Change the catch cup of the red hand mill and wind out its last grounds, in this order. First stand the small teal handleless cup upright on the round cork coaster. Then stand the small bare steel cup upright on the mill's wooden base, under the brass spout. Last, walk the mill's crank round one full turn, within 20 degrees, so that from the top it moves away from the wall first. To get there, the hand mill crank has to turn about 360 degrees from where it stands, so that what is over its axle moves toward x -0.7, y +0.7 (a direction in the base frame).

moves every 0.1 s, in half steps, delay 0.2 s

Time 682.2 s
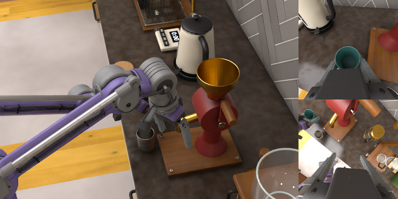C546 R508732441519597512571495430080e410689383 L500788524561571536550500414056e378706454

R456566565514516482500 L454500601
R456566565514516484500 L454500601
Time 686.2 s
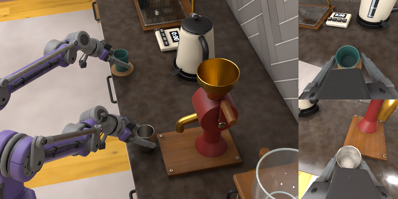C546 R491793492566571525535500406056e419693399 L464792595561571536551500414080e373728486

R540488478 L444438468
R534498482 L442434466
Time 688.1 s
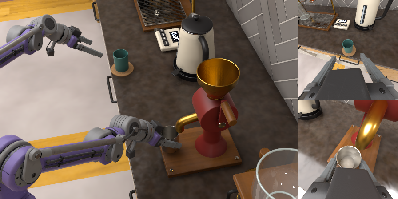C546 R512789486557571540557500418056e421692394 L441766581561571536551500414080e357703467

R504514500500498500500
R500506500500498500524
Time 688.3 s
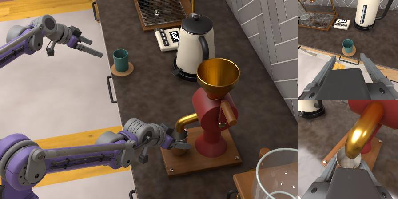C546 R517790485554571546565500424056e423692395 L441766581561571536551500414080e357703467

hold
hold
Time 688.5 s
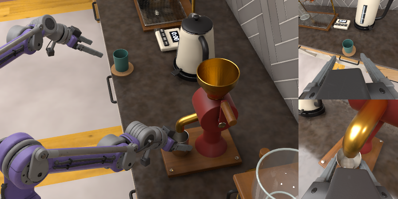C546 R518791485554571546565500424056e424693396 L441766581561571536551500414080e357703467

R500502500
hold
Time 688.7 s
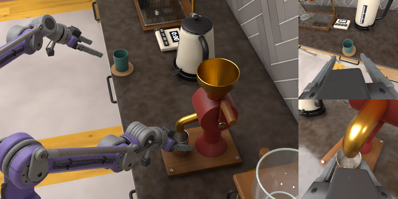C546 R518791485553571547566500424065e424693396 L441766581561571536551500414080e357703467

hold
hold
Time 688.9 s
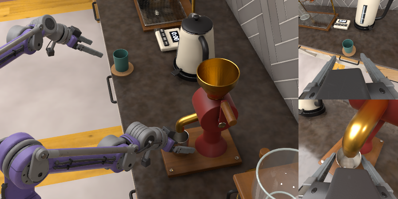C546 R518792485553571546566500424080e424693396 L441766581561571536551500414080e357703467

hold
R493492495
R485480488
R469460475
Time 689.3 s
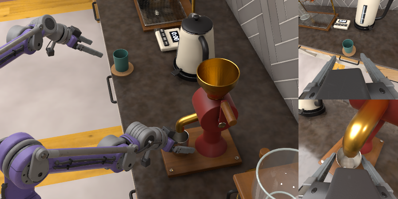C546 R518792485553571546566500424080e424693396 L441766581561571536551500414080e357703467

R460444464
R459438458498500498500
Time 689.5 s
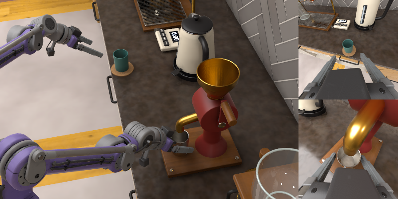C546 R516790484553571546566500424080e422692394 L441766582561571536551500414080e357703467

R468436459494496497500
R484438463487490489500
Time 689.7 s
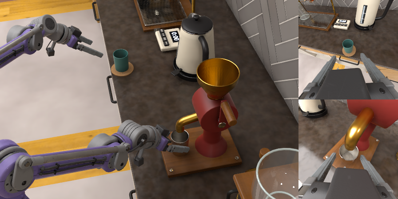C546 R512783480553571546566500424080e416690387 L441766582561571536551500414080e357703467

R499440468480484482500
R507440469476482480500
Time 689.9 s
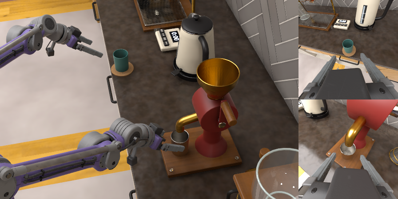C546 R508776475554571545566497425080e409689380 L441766581561571536551500414080e357703467

R511440469476482480500
R513440469476480480500
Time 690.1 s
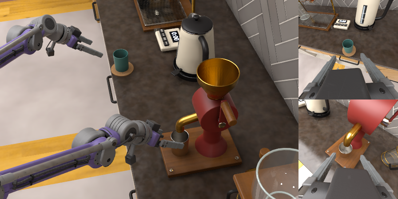C546 R507769471556571543570487430080e405689376 L441766581561571536551500414080e357703467

R513440469476480480500
R517440470476482480500
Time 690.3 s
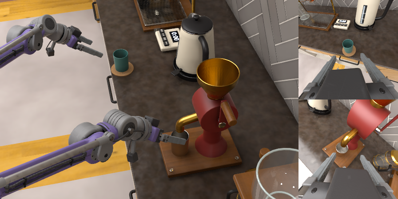C546 R508763468558571540574476437080e402689373 L441766581561571536551500414080e357703467

R523442471476482480500
R530444475476482480500
